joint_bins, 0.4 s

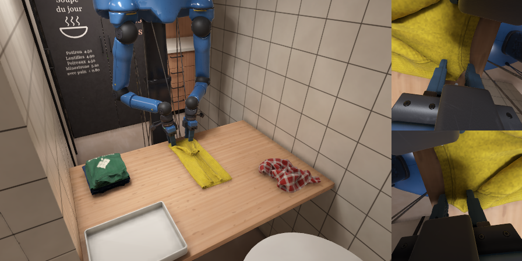R joints -32 -23 116 4 -86 -58, 270 -77 16, 6 12 -99, 100 -1 6, 36. L joints -41 -19 113 3 -87 -49, 271 34 16, 6 -12 -99, -100 -1 -6, 36. Torso joints 745. Base. Camera 1389 -536 829, -75 41 -52, 48 88 1

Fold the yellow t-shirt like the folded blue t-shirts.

129 130 127 128 126 127 0 130 129 127 129 128 126 0 128 128 128 128
